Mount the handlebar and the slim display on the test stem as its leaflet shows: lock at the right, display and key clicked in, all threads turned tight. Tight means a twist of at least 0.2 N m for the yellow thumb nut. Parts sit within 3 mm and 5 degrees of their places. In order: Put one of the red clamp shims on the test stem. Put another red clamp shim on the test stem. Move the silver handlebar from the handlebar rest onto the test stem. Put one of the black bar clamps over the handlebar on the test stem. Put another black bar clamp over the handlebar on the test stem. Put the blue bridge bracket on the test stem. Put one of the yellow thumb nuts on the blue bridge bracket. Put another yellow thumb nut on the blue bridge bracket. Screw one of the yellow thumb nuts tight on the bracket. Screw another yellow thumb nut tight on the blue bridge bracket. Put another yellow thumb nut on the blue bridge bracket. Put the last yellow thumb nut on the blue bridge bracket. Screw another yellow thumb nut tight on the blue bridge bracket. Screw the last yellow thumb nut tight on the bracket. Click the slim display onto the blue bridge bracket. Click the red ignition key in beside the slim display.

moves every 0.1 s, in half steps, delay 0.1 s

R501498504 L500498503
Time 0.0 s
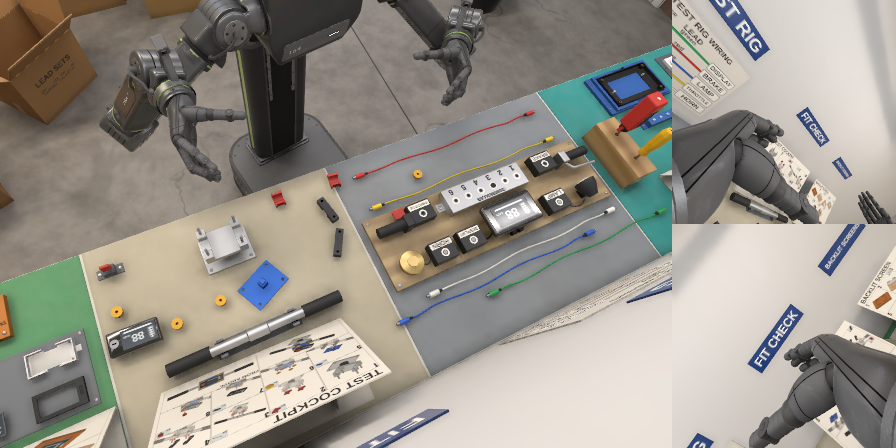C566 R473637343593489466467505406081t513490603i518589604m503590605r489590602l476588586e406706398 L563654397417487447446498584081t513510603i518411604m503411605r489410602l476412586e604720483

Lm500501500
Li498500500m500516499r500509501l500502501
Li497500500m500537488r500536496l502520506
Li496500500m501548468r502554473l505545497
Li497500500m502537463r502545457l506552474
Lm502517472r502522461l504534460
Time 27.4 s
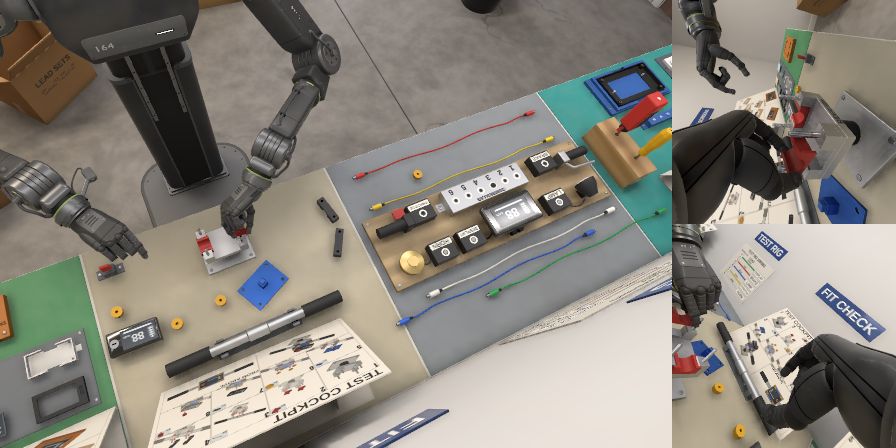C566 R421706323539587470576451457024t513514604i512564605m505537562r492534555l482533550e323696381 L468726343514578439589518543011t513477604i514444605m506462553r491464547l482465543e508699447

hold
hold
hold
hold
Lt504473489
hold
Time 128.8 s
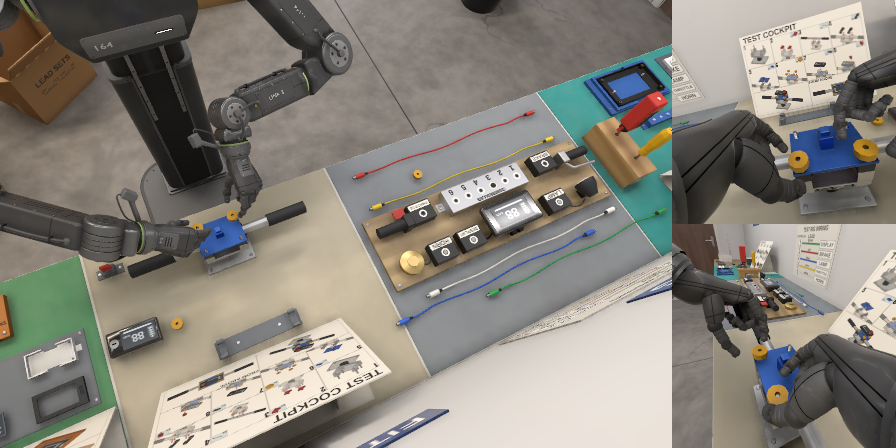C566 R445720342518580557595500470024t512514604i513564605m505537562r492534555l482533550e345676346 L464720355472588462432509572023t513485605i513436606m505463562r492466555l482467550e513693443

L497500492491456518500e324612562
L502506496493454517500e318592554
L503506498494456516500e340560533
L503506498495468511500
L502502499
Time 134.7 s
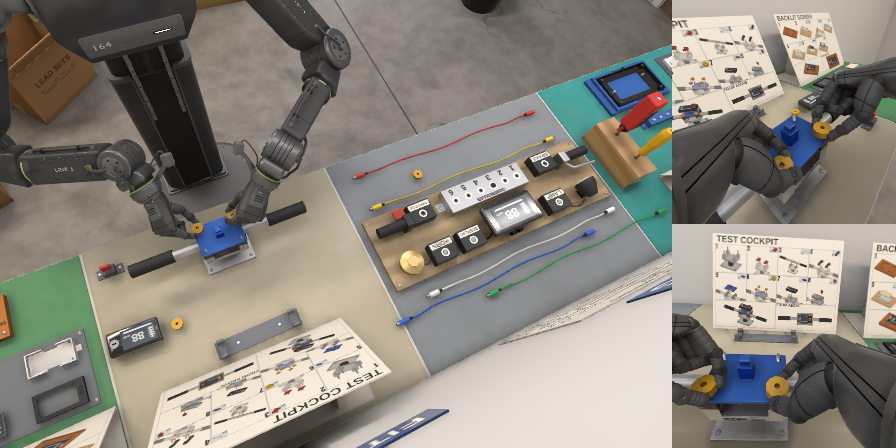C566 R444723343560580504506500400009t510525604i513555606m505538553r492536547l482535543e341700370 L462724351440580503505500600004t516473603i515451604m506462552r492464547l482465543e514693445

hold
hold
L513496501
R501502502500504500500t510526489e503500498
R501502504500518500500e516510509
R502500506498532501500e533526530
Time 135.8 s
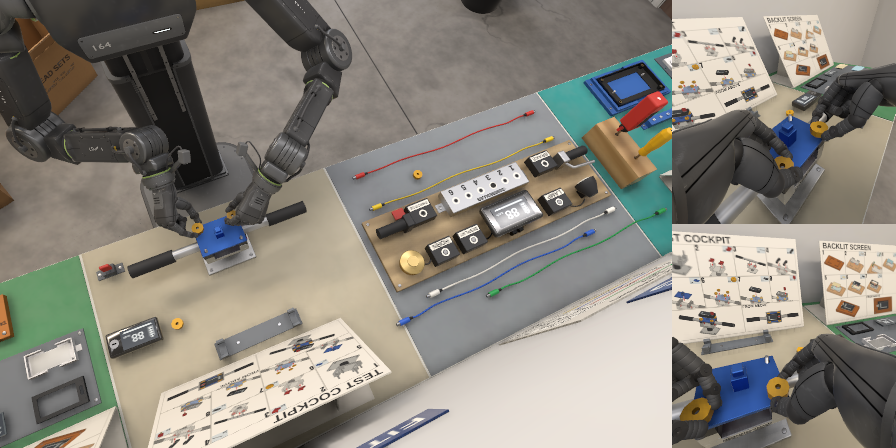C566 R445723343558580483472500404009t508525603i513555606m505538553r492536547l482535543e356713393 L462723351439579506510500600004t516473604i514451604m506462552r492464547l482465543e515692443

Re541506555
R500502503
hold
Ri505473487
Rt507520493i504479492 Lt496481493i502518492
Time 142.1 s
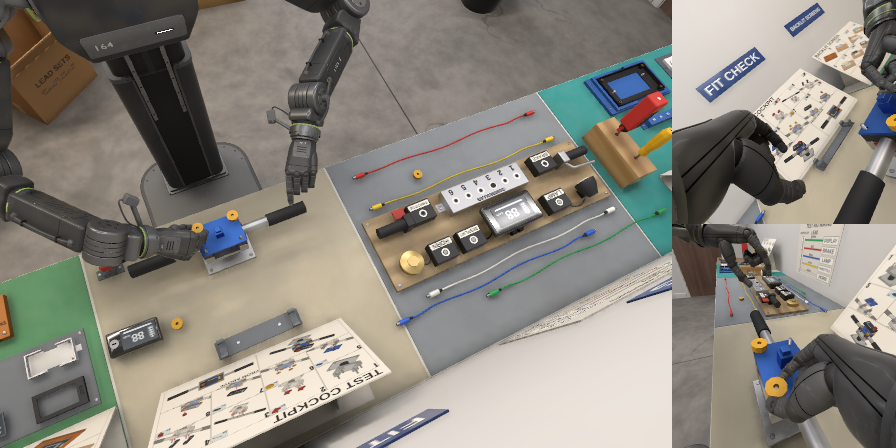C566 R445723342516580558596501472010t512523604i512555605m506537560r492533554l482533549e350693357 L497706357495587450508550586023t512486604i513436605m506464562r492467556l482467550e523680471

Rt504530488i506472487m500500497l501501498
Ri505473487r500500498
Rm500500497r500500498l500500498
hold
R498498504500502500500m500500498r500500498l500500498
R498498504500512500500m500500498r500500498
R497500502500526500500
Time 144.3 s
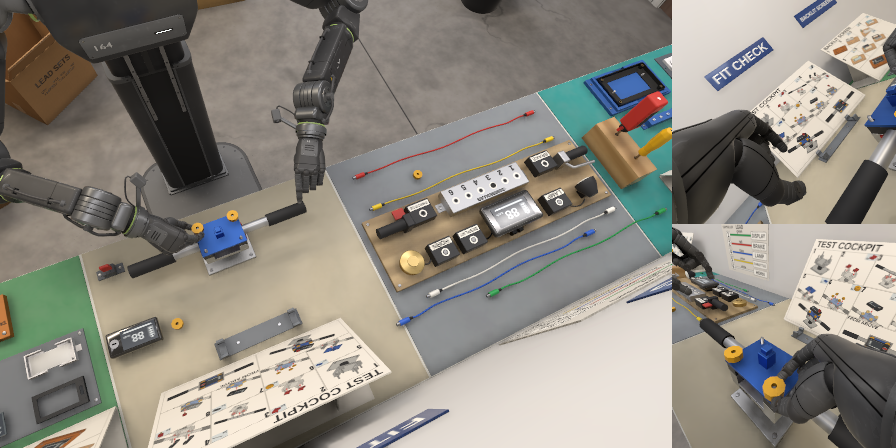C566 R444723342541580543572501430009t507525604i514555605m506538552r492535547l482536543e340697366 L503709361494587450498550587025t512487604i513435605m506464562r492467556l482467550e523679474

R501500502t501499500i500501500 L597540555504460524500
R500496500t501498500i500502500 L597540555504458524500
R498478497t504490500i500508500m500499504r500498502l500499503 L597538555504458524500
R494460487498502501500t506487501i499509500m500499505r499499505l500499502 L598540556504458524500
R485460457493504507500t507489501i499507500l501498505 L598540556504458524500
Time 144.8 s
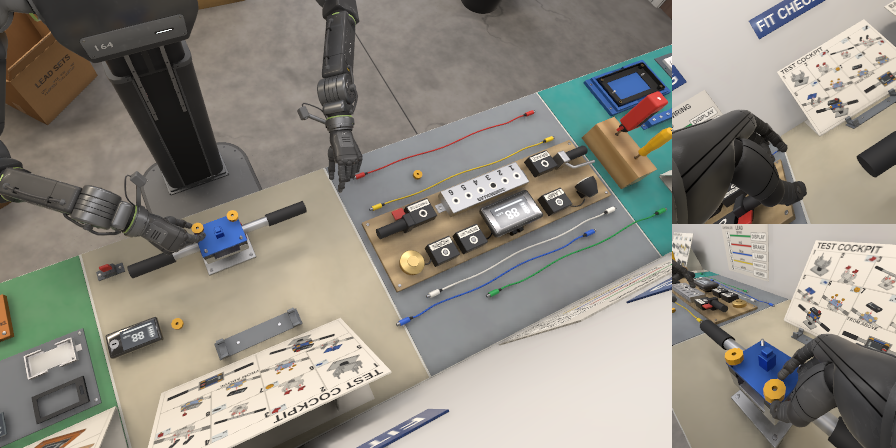C566 R444721341541580543572501430018t508519604i514561606m506537554r492534548l482535544e340697366 L524717372492587451463543582025t512487604i513435605m506464562r492467556l482467550e518679487

R475474422488504514500t504496501m500500505r500500503l500499502 L596540557504458524500
R467494396484506519500t501500500m500500505r500500502l501498503 L597540555506456523500
R464508386482506520500t500502500r500500502l500499502 L597540555506456523500
R463528384482506520500 L597540555504458524500
R464544389481506518500r500500502 L596538557504458524500
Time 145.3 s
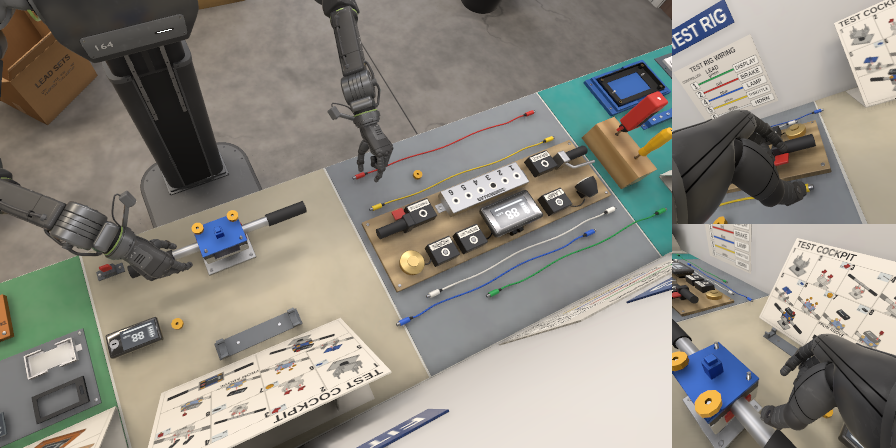C566 R439719322533588534569502428026t513513604i513565605m506537561r492534553l482532548e341691359 L545726384492587452433531567025t512487604i513435605m506464562r492467556l482467550e514680492

R465562398481506518500m500500501r500500502l500500501 L596538557504458524500
R467572404483506517500l500500501 L595538556504458524500
R469578410484506516500l500500501 L597538555504458524500
R472578417486506515500 L597538555504458524500e515496480
R479572442488504511500 L595538556504458524500e519494475
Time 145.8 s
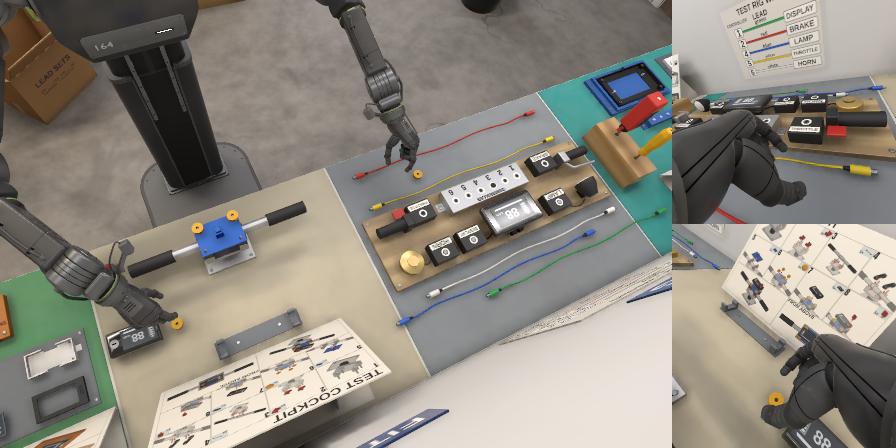C566 R432733300523595522566501425026t513513604i513565605m506537562r492534555l482533550e347689354 L566735396490587451411514544025t512487604i513435605m506464562r492467556l482467550e514679492

R486560463491502509500 L591538554506460523500e521496471
R491540484 L570542541505468518500e514506468
R497518495497502502500 L547540528504478512500
L522528514
R497500502 L507514507
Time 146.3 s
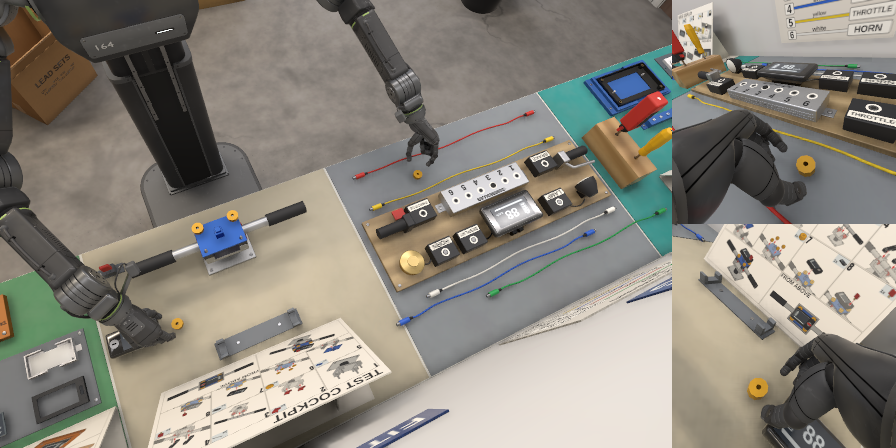C566 R430743293519597517565501424026t513513604i513565605m506537562r492534555l482533550e352690354 L582744405489586451402500522025t512487604i513435605m506464562r492467556l482467550e518679486

hold
hold
hold
R503510505500504500500 L497502492500514500500
R509520509499508498500 L498506487500530500500
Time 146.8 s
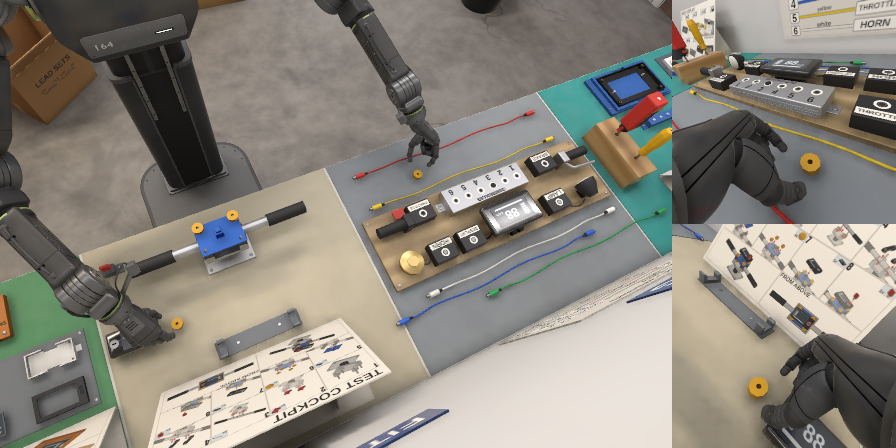C566 R430743293519597517564501424026t513513604i513565605m506537562r492534555l482533550e352690354 L582745406489587451402499521025t512487604i513435605m506464562r492467556l482467550e518680485

R512528511499508498500 L506506488500538500500
R515528511500506500500 L513506491500540497500
R514524510500504500500 L509506484499536498500
R510522508 L500510478499532498500
R506514505 L493514476499522498500
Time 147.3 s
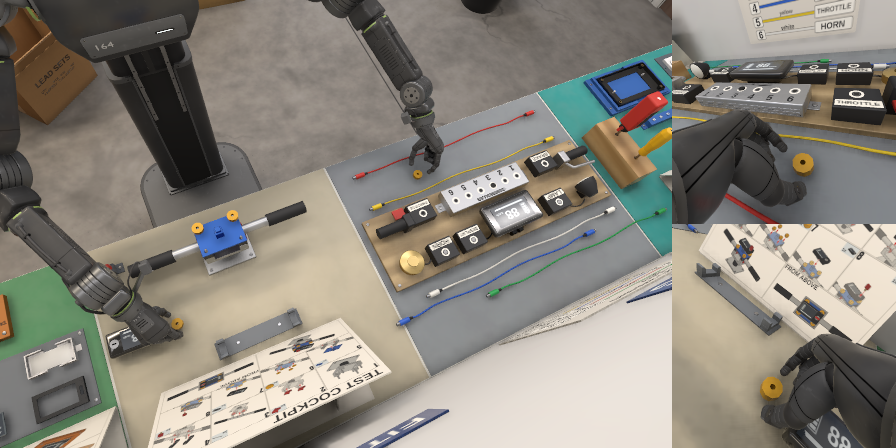C566 R433749295520597516561501421026t513513604i513565605m506537562r492534555l482533550e355693356 L583748402476587456411499546025t512487604i513435605m506464562r492467556l482467550e523676479

L490516478
L490512485
hold
L497498500500500500500
hold
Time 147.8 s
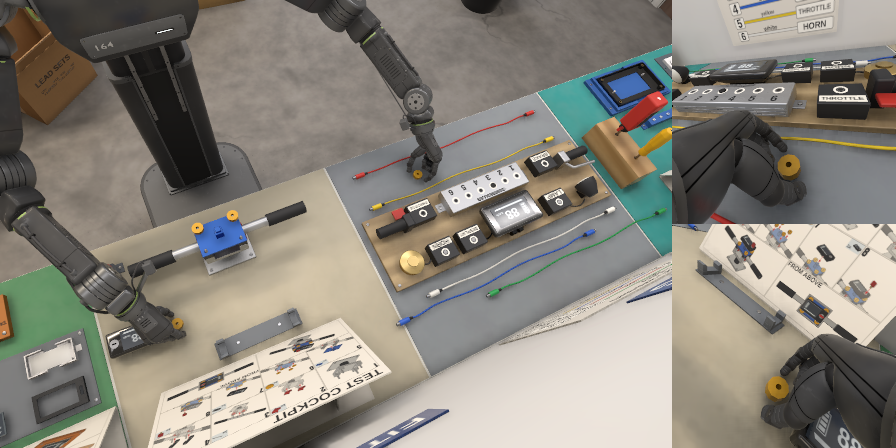C566 R434750295520597516561501420026t513513604i513565605m506537562r492534555l482533550e356693356 L582750399473587458415500553025t512487604i513435605m506464562r492467556l482467550e522682473

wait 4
R497498500
hold
hold
hold
R498498504t500506500i500495500 L497498502t500494500i500505500
Rt500510500 L496498505t500492500i500508500
R498500504t500505500i500495500 Lt501492499i501507499m500500499r500500499l500500499
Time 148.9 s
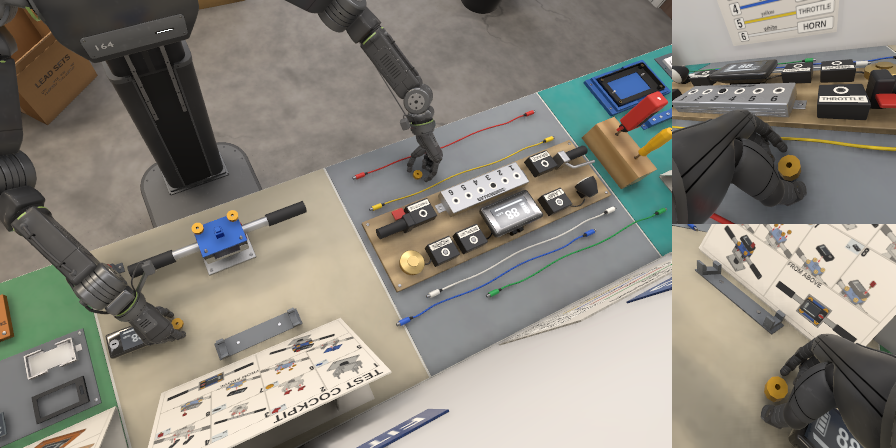C566 R434750295520597516561501420024t513514604i513565606m506537562r492534555l482533550e356693356 L582750399473587458415500553024t512487604i513436605m506464562r492467556l482467550e522682473

Rt500504500i500495500 Lt501500500i500501500m499500500r500499500l501500500
Rt500503500i500495500 Lt500497500i500503500
Rt500506499i500493499 Lt500498501
Rt500501500i500498500
Rt500504499i500495499 Lt500498500
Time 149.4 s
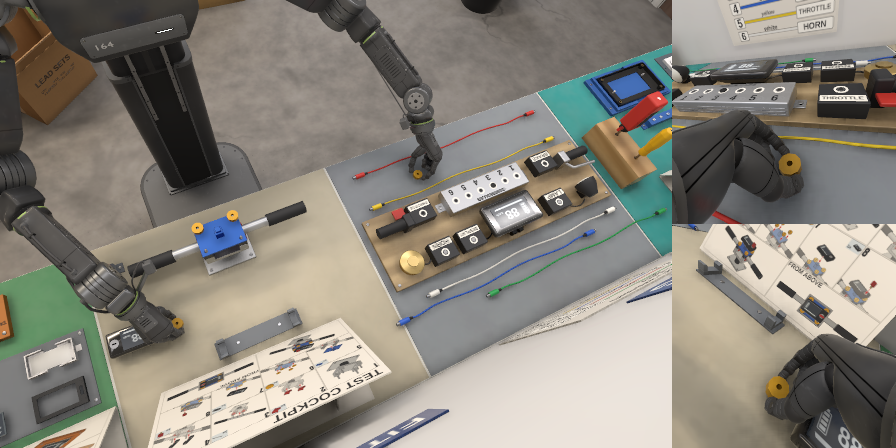C566 R434750296520597516561501420012t513522605i513557605m506537562r492534555l482533550e356693356 L582750399473587458415500553014t513479604i513443605m505464562r492466556l483467550e521682473

Rt501512497i502487496m500500498r500500498l501501498 Lt501487496i502513496m500500499r500500498l500500498
Rt502519494i503480493m500500497 Lt502477492i503523492m501500497
Rt501517495i502484495r500500497 Lt503474490i504526489r500500497l500500498
Rt501516495m500500497l500500498 Lt503474490i505527489m500500497l500500498
Rt501514496i502487496r500500498 Lt503475490i505525489m500500497r500500498
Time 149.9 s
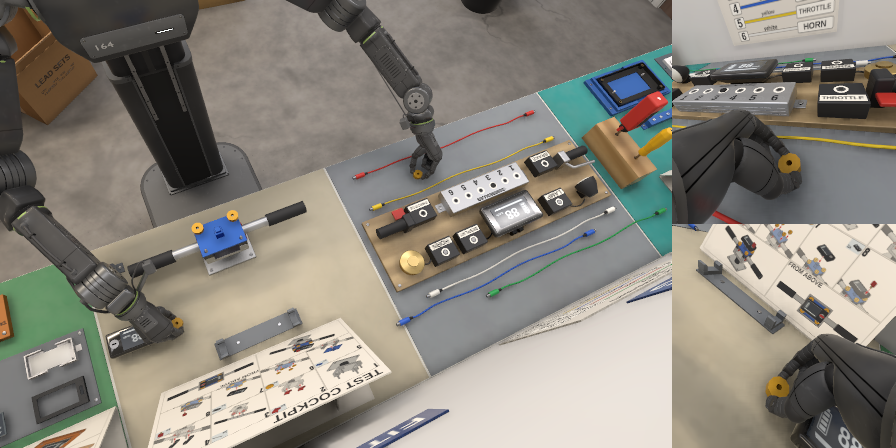C566 R434750296520597516561501420010t513523604i513554605m506537560r492534553l483533548e356693356 L582750399473587458415500553009t513476604i513445605m506464560r492466554l482467548e521682473

Rt501512497i502489497m500500497r500500498l500500498 Lt502477491i503523491r500500498l501500498
Rt501509498i502491498r500500498l500500498 Lt502481493i503518493m500500497r500500498
Rt501507498i501493498m500500497r500500498 Lt502485496i501515495r500500498l500500498
Rt500506499i500494499r500500498l500501498 Lt506485496i495516494m500500497r500500498l500500498
Rt500504499i500495499r500501498 Lt507485496i500516495r500500498
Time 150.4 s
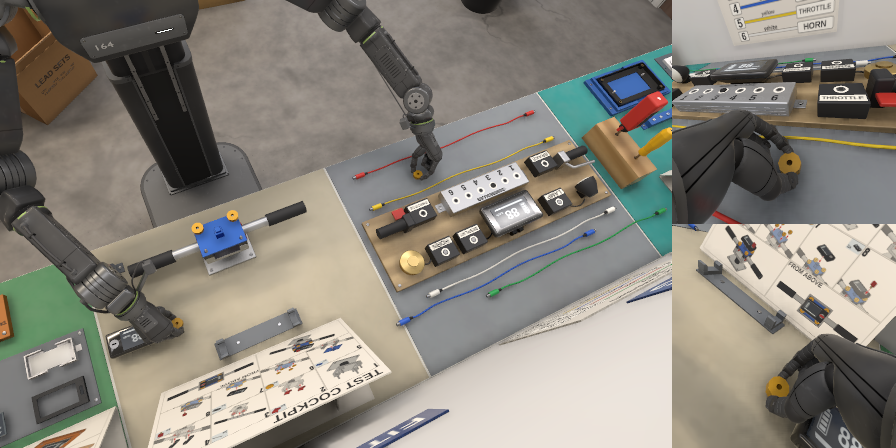C566 R434750296520597516561501420010t513523604i513555605m506537556r492534550l482533545e356693356 L582750399473587458415500553008t509476603i515445605m505464555r492466551l483467546e521682473

Rt500504499i500496499r500501499l500501500 L496498501t506487496i501513496m500499498r500500498l500499498
Rt500503499i500497499m500500501r500501501l500500501 Lt503490497i501509497
Rt500502499m499500502r500500502l500499502 Lt501493498i501507498r499499499
Rm499500503r500500502 Lt499494499i500506499m500499500l500499499
Rt500507499i501494499 Lt500492498i501509498
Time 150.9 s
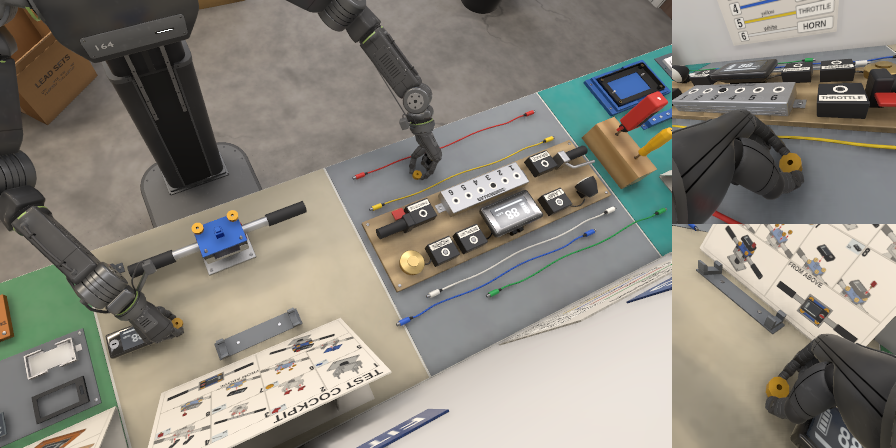C566 R434750296520597516561501420011t513522604i512556605m506537556r492535550l482534545e356693356 L581750399473587458415500553010t515477604i513445605m505463553r492466548l482466543e521682473

Rt501511497i502490497m500500499r500500499 Lt500488497i501513496r500499499
R500488503t501516496i502484495l500501499 L496486501t501489497i502511496e509484506
R501468504500498500500t501514496i502485495m500500498r500500498l501501498 L492464499t500490498i501510497r500499499
R504450517500492500500t501512497i502487496m500500498r500501498 L472444488500506500500i501509498
R516438537500480500500t501511497i502489497m500500498l500501498 L442438470500512500500t501487497i502512497r500499500
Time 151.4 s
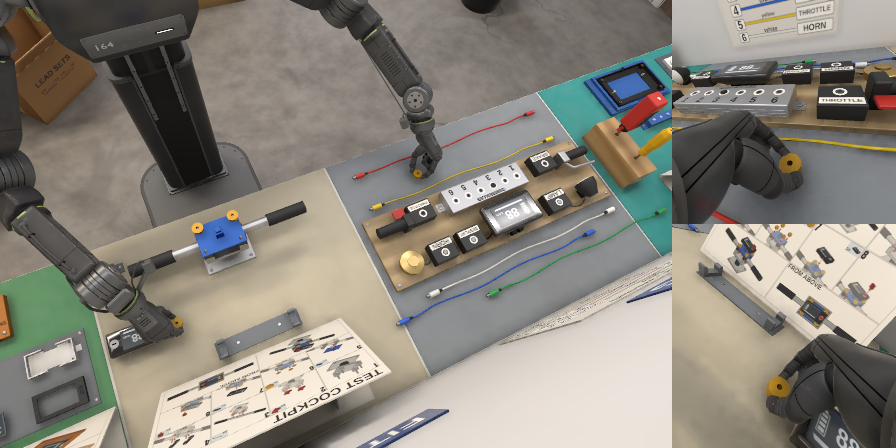C566 R434749296520597516561501421010t513524604i513555605m505537556r492535550l482534545e355693356 L581748399473587458415500553011t514477604i513445605m505462553r492465547l482465543e523679475

R526434558500470500500t501510498i502490498r499501498e481482487 L413438456500518500500i502513496
R534432569500462500500t500508498i501491498m500501498 L396440448498522501500t501490497i502511497
R537432577503460500500i501492498 L388440444498524501500t500493498i501509498
R538432579503458500500t500506499i500494498m500501500 L387440442500524503500t500494499i501507499l500500501
R539432580503456500500t500504499i501495498m500500502r500500501l501499501 L387438442500524503500t500495499i501506499m500500501r500500501
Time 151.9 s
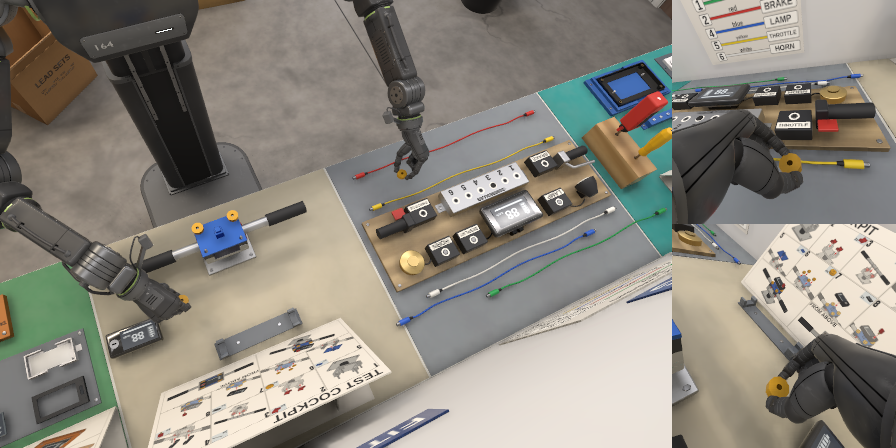C566 R439735307515597519576501435011t512523604i513555605m505538553r491536547l482535543e351690354 L565736390469587461422500563011t514477604i513445605m505462553r492464547l482465543e528665481

R539432580502456499500t500503499i500496499m500499503r500499502l501499502 L388438441498522501500t500496499i501505498m500501502r500501502l500501502
R538434579502458499500i500497499m500499503r500499503 L387438442498522501500t500496499i501504499m500501503r500501502
R537436577503460500500t501507499i501493499l500499502 L387438440498524501500t500497499i500503499m500501503r500501503l501501502
R530452564503464500500t501512497i502489497r500501500l500500501 L386444441500524500500t500495499i500505499m500500503l501501502
R522478546503474500500t501514496i502486496m500501499r500501498l500501499 L384452439498524501500t501491498i501510498m500500501r500500501l501500501
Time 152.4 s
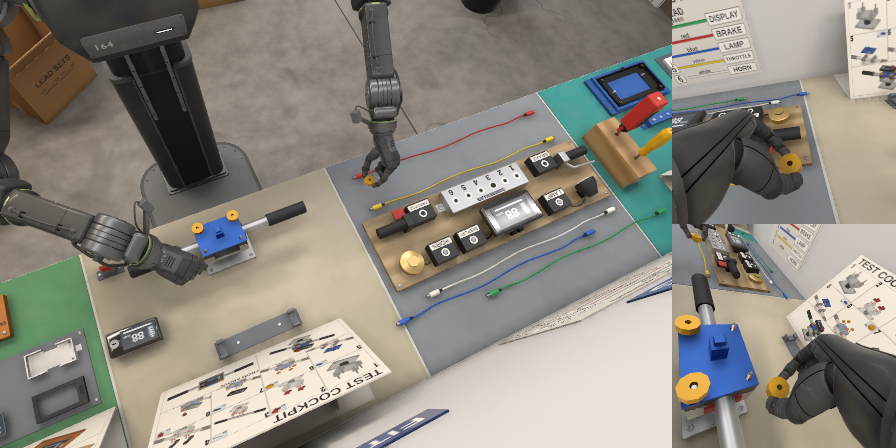C566 R447721324508597523592501461011t512523604i512556605m505537556r491535550l482534545e353687351 L541723377462587467434500575011t513478604i513444605m505463556r492465550l482466545e529663480

R512500528502484499500t501512497i502488496m500500498l500501498 L383460440498524501500t501489498i502512497m500499499r500500498l500499499
R505506514t501509498i502490497 L381468437498526501500i502511497m500500498l500499498
Rt500507498i501491498m500500498r500500499 L379478438500526500500t500491498i501509497m500500498
Ri501493498 L378486437500526500500t500493498i500507498m500500498r500499499
Rt501507498 L378492437498526501500t500495499i500505499m500499500
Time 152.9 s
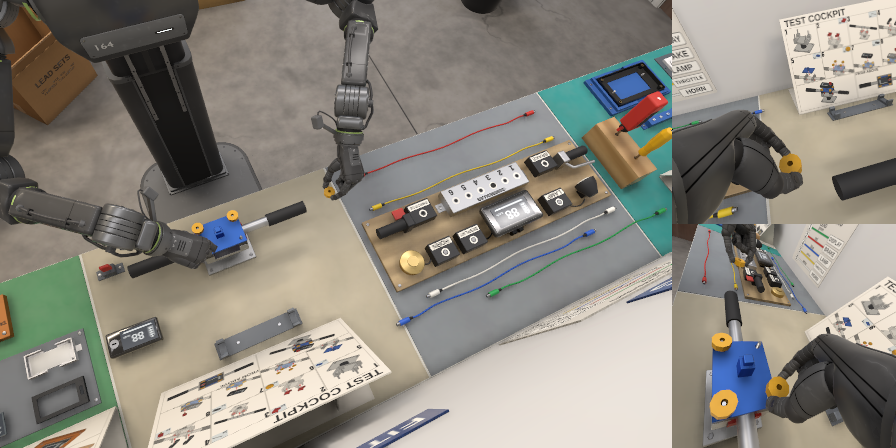C566 R451719330506597525596501473010t512523604i513555605m505537554r491536548l482535544e356687350 L516715364457586474448499586010t513477605i513445605m506463555r492465549l482466544e527674471

Rt501506499i501494499m500500501 L378496437498524501500t501496499i501504499m500500501r500500501l500500501
Rt501507499 L378498437498524501500t501497499i501503499m500500503r500501502l500500502
Rt501510498i501490498 L379498438500524500500r500501503l500501502
Rt501509498i501491497m500500499 L382498439500526500500m500500503l500501502
Rt501506499i501493498m500500499 L383496440500524500500t500492499i500507499
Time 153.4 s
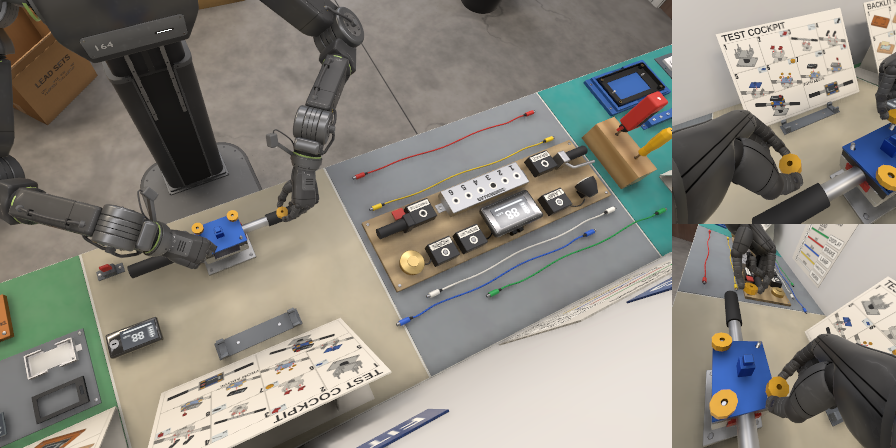C566 R451719330506597525596501473010t513523604i513555606m505537554r491536548l482535544e356687350 L489715350452586483465499594012t513478604i513444605m506463557r492465550l482466546e520688452

Rt500504499i500495499m500500501r500500501 L401504449498520501500t501487497i502513497m499500500r500500499
Rt500503499i500496499m500500502l501500501 L429516464498514501500t502481495i503519494m500500498r500500498l500499498
Rt500503499i500497499m500500503r500499502l501499502 L460522481t501485496i502515495l501499498
Rt500502499m500500503r500499503 L481516494t501489497i501511496m500500498r500500498
Rt500503499m500500503l500499502 Lt501492498i501508497m500500498r500499498l500499498
